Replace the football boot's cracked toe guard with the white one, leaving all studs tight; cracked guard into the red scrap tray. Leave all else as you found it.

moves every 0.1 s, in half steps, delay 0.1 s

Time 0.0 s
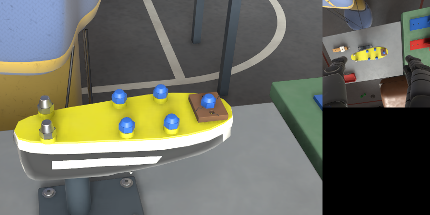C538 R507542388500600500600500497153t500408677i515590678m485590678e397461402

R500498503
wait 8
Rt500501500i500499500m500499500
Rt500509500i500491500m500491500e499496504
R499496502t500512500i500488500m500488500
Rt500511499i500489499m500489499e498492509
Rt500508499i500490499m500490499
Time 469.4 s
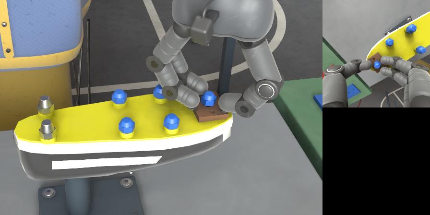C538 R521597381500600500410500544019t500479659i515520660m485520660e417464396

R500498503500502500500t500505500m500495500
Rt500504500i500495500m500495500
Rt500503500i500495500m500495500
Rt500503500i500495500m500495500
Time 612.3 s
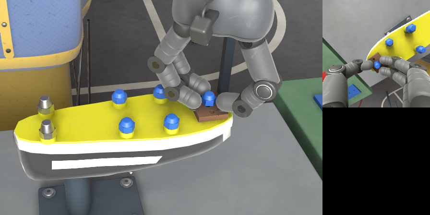C538 R520597380500600500411500545013t500482659i515517660m485517660e417464396

Rt500503500i500495500m500495500
Rt500499500i500495500m500495500
Ri500495500m500495500
Ri500500499m500494499
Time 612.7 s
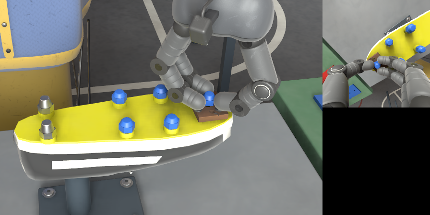C538 R520597381500600500411500545006t500483659i515511661m485512661e417464396

R500498503498498499500t500502499i500499499m500499499
Rt500505498i500498498m500498498
R502498501500498500500
Rt500501500i500499500m500499500
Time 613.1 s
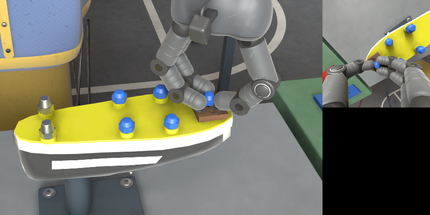C538 R520597381500600500410500544004t500484659i515510660m485511660e416464396

Rt500497500i500501500m500500501
Rt500496500i500502500m500501500
Rt500495500i500504500m500503500
Rt500495500i500505500m500504500
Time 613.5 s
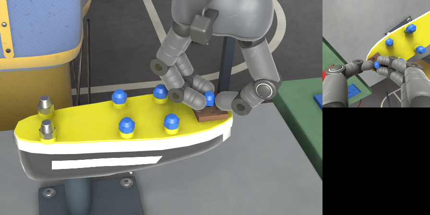C538 R521597381500600500410500544010t500481659i515512660m485513661e416464396

Rt500495500i500510500m500510499
Rt500499500i500507500m500510499
Rm500506499
Rm500501500
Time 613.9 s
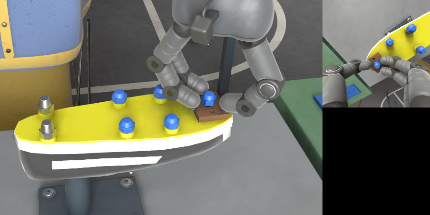C538 R521597381500600500410500544022t500477659i515520660m485523660e416464396

Rm500498500
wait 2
R500498503500502500500t500503500i500496500m500497500
R499498504500504500500t500505500i500495500m500495500
Ri500495500m500495500
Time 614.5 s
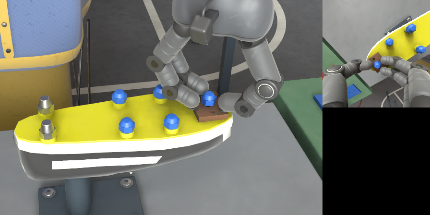C538 R521597381500600500411500545016t500480659i515518660m485519660e416464396

R499498502t500504500i500495500m500495500
Rt500503500i500495500m500495500
Rt500503500i500495500m500495500
Rt500498500i500495500m500495500
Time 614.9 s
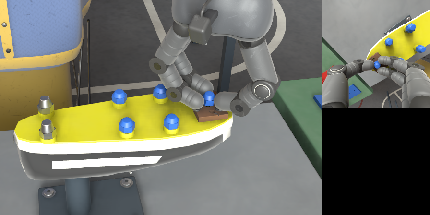C538 R520597381500600500411500545007t500484659i515513660m485514660e416464396

Ri500498500m500495500
Ri500500499m500494499
R502498501500498500500t500503499i500498499m500499499
R502498501500496500500t500506498i500497498m500498498
Rt500506497i500496498
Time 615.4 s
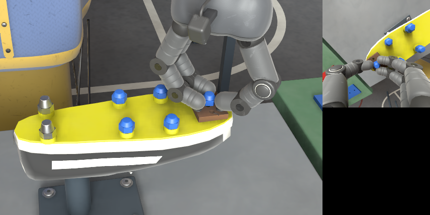C538 R520597381500600500411500545006t500482659i515511660m485510661e416464396

Rt500503498i500499498m500500498
Rt500497499i500505499m500505499
Rt500494500i500509500m500509500
Rt500494501i500509501m500509501
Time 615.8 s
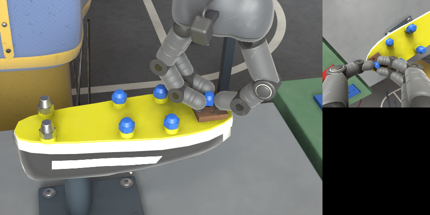C538 R521597381500600500410500544010t500482658i515514659m485515659e416464396

Rt500496501i500507501
Ri500503500
Ri500501500m500501500
hold
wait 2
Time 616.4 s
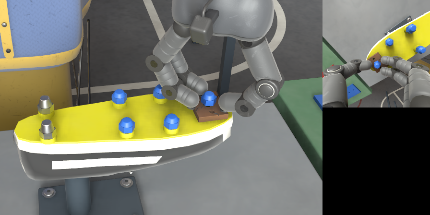C538 R521597381500600500410500544021t500478659i515521660m485521660e416464396

R500498503500502500500
Rt500505500i500496500m500495500
R499498502500502500500t500506500i500495500
Ri500495500m500495500
Rt500504500i500495500m500494500
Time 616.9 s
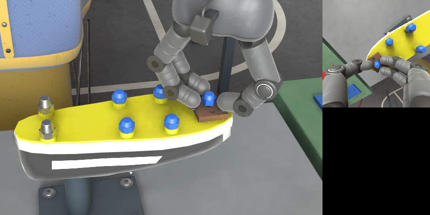C538 R520597381500600500411500545012t500482659i515517660m485517660e416464396

Rt500503500i500495500m500495500
R500498503t500498500i500495500m500494500
Ri500495500m500494499
Rt500500499i500499500m500497499
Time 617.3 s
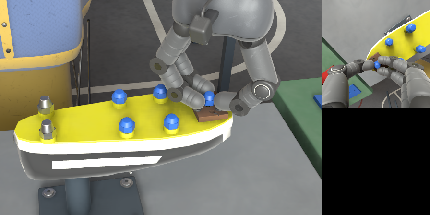C538 R521597381500600500411500545006t500483659i515512660m485512661e416464396

Rt500503499i500499499
Rt500505498i500498498m500498498
R502498501500498500500t500506497i500497498m500497497
R502498501500496500500t500503498i500498499m500497498
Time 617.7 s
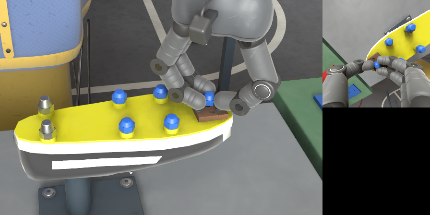C538 R520597381500600500411500545004t500484658i515511660m485511660e416464396

Rt500501500i500499500m500499500e505496507
Rt500498501i500501501m500501501
R499498502t500496500i500503500m500502500
Rt500495500i500504500m500504500
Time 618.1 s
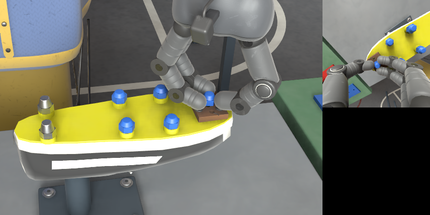C538 R521597381500600500410500543006t500484659i515512660m485512661e417463397

Rt500495500i500505500m500505500
Rt500496500i500508500m500510500
Rt500498500i500506500m500509499
hold
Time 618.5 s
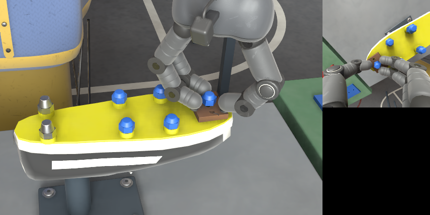C538 R521597381500600500410500543018t500478659i515518660m485519660e417463397

Ri500501500m500501500
hold
Rm500498500
R500496503500502500500
R500496503500504500500t500505500i500496500m500496500
Ri500495500m500495500
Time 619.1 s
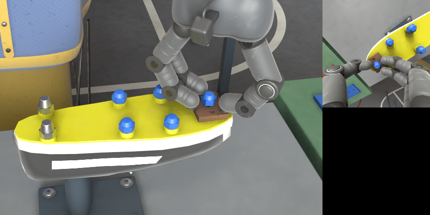C538 R521597381500600500410500544021t500478659i515521660m485521660e417463397

Ri500495500m500495500
Rt500503500i500495500m500495500
Rt500503500i500495500m500495500
Rt500503500i500495500m500495500
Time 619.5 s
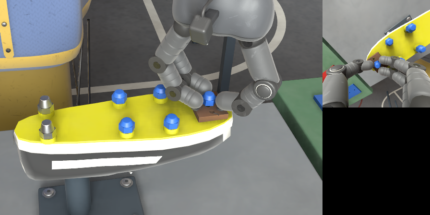C538 R521597381500600500411500545011t500483659i515515660m485516660e417463397

Rt500504500i500495500m500495500
Rt500499500i500500499m500495500
Ri500501499m500495499
Rt500502499i500498499m500499499
R499500502498498499500t500505497i500496498m500499498
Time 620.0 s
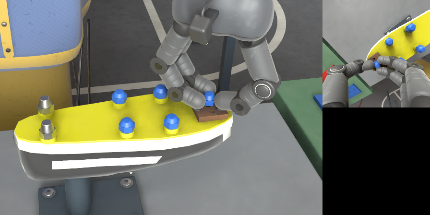C538 R521597381500600500411500545006t500483659i515512660m485510661e417463397

R499498502498496499500t500504498i500497499m500499499
Rt500500499i500500499m500499500
Rt500498501i500502501m500500501
Rt500496500i500504500m500502500
Rt500496500i500505500m500504500
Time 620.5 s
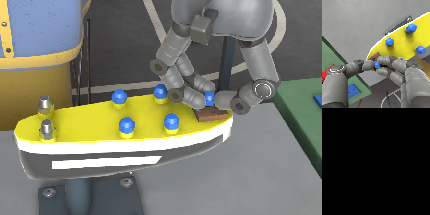C538 R521597381501600500410501543006t500483659i515512660m485511661e416463397

Rt500495500i500505500m500505500
Ri500506500m500510500
Rm500507500
R500498503
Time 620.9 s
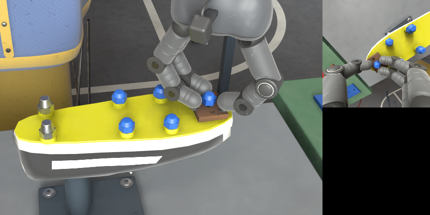C538 R520597381501600500410501543018t500478659i515519660m485518660e416463397

Rm500501500
hold
hold
R502498501499502502500
R502500501499504502500t500505500i500496500m500495500
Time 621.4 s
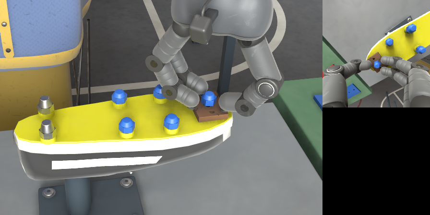C538 R521597381501600500410501543021t500478659i515520660m485521660e416463397

R500500503500504500500t500506500i500495500
Ri500495500m500494500
R499498502t500504500i500495500m500495500
Rt500503500i500495500m500495500
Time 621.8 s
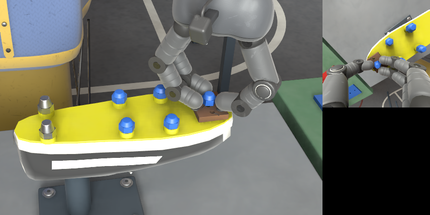C538 R521597381500600500411500545010t500483659i515516660m485515660e417463397

Rt500503500i500495500m500495500
Rt500499500i500495500m500494500
Ri500500499m500494499
Rt500502498i500499498m500499498
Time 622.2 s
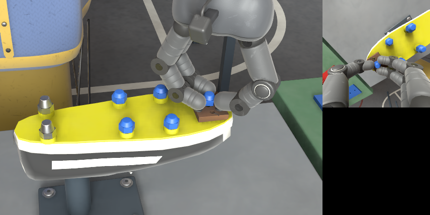C538 R521597381500600500411500545005t500483659i515512661m485510661e417463397

R502498501500498500500t500505497i500498498m500499498
R502498501500496500500t500506497i500496499m500498498
Rt500503499i500498500m500498499
R499498502500498500500t500499500i500499500m500499500
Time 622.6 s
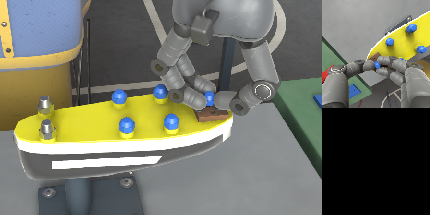C538 R521597381500600500410500544004t500486658i515512660m485511660e417463397

Rt500498500i500501499m500501500
R500498503t500497500i500503499m500502500
Rt500496500i500504500m500504500
Rt500495500i500505500m500505500
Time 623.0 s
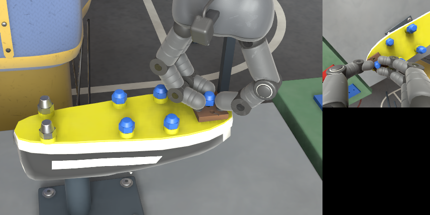C538 R521597381500600500410500543009t500482659i515514659m485513660e417463397

Rt500496500i500507500m500509500
Rm500507500
Rm500504500
hold
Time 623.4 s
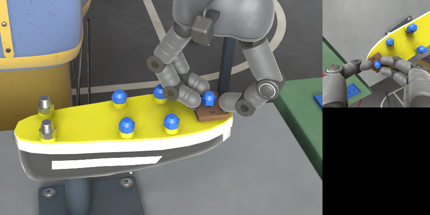C538 R521597381500600500410500543020t500478658i515521660m485521660e417463397

hold
R499498502500502500500
R497496500500504500500t500505500i500496501m500495500
R497496500500504500500t500506500
R499498502i500495500m500495500
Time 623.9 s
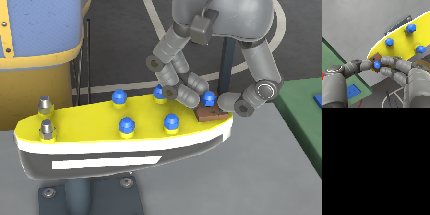C538 R521597380500600500411500545016t500480659i515519660m485519660e417463397

Rt500504500i500495500m500495500
Rt500499500i500495500m500495500
Rt500497500i500495500m500495500
Ri500495500m500494500
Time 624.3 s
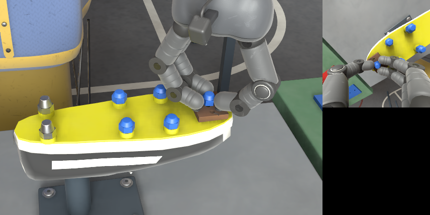C538 R520597381500600500411500545008t500483659i515513660m485513661e416463396

Ri500495500m500494499
Rt500501500i500499500m500499499
R502498501500498500500t500503499i500499499m500498498
R502498501500496500500t500505498i500498498m500497498
Rt500505498i500497498m500496498
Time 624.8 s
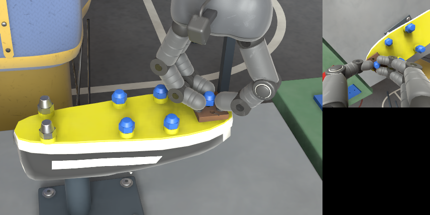C538 R520597381500600500410500544006t500483658i515510660m485511661e416463396

Rt500501499i500500499m500499498
Rt500497500i500506500m500505499
Rt500494501i500510500m500509500
Ri500510500m500509500
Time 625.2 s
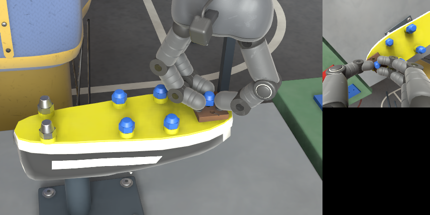C538 R521597381500600500410500544009t500482658i515513660m485513660e417463397

Ri500506500
hold
Rm500501500
hold
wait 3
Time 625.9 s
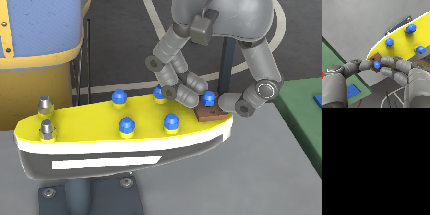C538 R521597381500600500410500544021t500478659i515521660m485521660e417463397

R500498503500502500500t500505500i500496500m500496500
Ri500495500m500495500
R499498502500502500500t500505500m500495500
Rt500504500i500495500m500495500
Ri500495500m500495500
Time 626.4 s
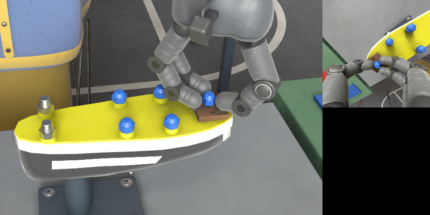C538 R521597381500600500411500545012t500483659i515517660m485517660e416463396

R500498503t500498500i500495500m500495500
Ri500495500m500495500
Ri500495500m500495499
Rt500501500i500499500m500498500
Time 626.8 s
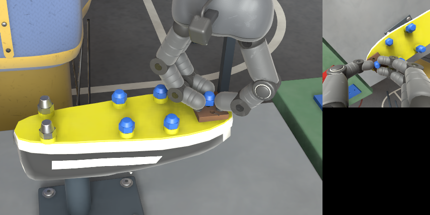C538 R521597381500600500411500545007t500482659i515512660m485512661e416463396

R502498501499498502500t500503499i500499499m500499499
Rt500505498i500498498m500498498
R502498501500498500500t500504498
Rt500500499i500499500m500499500
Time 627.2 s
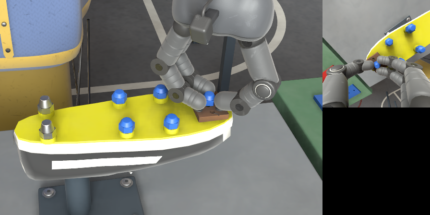C538 R521597381500600500410500544004t500484658i515511660m485511660e417463397

Rt500497501i500501501m500501501
Rt500496501i500502501m500502501
Rt500495501i500504500m500504500
Rt500495500i500505500m500505500
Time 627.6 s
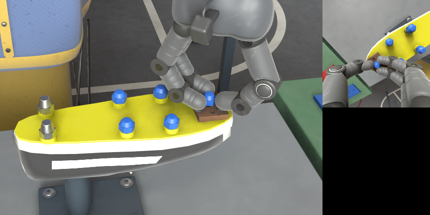C538 R521597381500600500410500544009t500481659i515512661m485512661e417463397

Ri500510499m500510499
Rt500499499i500507499
Ri500504500m500504500
Ri500501500
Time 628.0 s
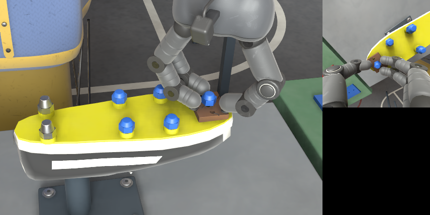C538 R521597381500600500410500544021t500477659i515520660m485521660e417463397

Rm500499500
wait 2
R499498502500502500500t500504500i500496500m500496500
Rt500505500i500495500m500495500
Ri500495500m500495500
Rt500503500i500495500m500495500
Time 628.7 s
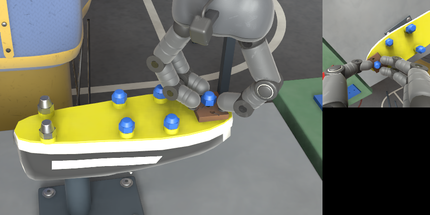C538 R520597380500600500410500545014t500481658i515517660m485517660e417463397

Rt500503500i500495500m500495500
Rt500503500i500495500m500495500
Rt500504500i500495500m500495500
Rt500498500i500495500m500494499
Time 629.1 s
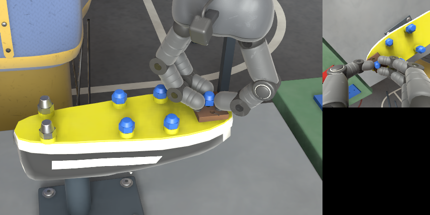C538 R521597381500600500410500545006t500484659i515512660m485513661e417463397

Rt500500499i500499500m500499499
Rt500502498i500499498m500498498
R500500503498498499500t500505498i500498498m500497498
Rt500504498m500497498
R500498503500498500500t500501500i500499500m500499500
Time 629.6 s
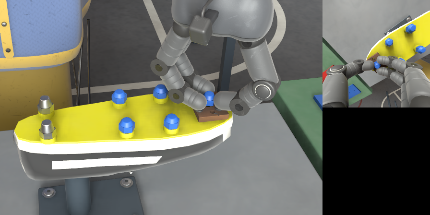C538 R520597381500600500410500544004t500485658i515510660m485511660e416463397

Rt500498501i500501501m500501501
Rt500496501i500502501m500503501
Rt500495500i500504500m500504500
Rt500495500i500505500m500505500
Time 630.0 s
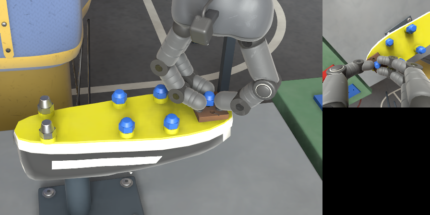C538 R521597381500600500410500543008t500482659i515511660m485513661e417463397

Rt500496500i500511500m500509500
Rt500498500i500508500m500508500
Ri500505500m500507499
Ri500501500
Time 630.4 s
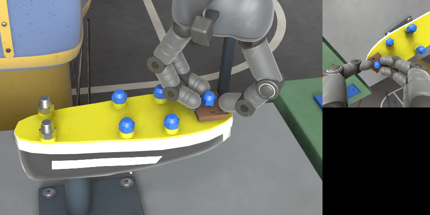C538 R521597381500600500410500543020t500478659i515520660m485520660e417463397

Rm500500499
Rm500498500
R499496502500502500500i500499500
R499496502500504500500t500504500i500495500m500497501
Rt500505500m500496501
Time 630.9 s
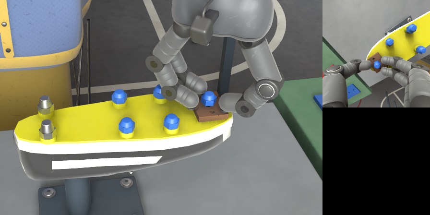C538 R521597381500600500410500544022t500477659i515521660m485522660e417463397

R500498503500502500500i500495500m500495500
Rt500503500i500495500m500495500
Rt500503500i500495500m500495500
Rt500503500i500495500m500495500
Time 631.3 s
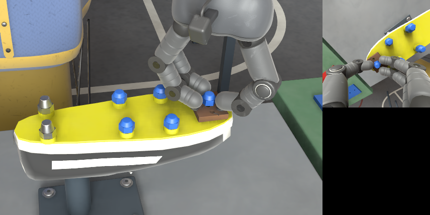C538 R521597381500600500411500545011t500482659i515515660m485517660e416463396

Rt500504500i500495500m500495500
R499498502t500498500i500500499m500495500
Rm500495500
R499498502500498500500t500501499i500498499m500499499
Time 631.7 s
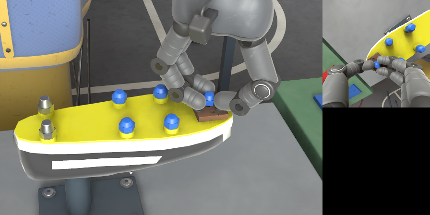C538 R520597381500600500411500545006t500483659i515512660m485511661e416463396

R502498501500496500500t500504498i500496499m500498498
Rm500499498
Rt500501499i500500499m500501499
R499498502t500497500i500506500m500506500
Rt500494500i500509500m500508500
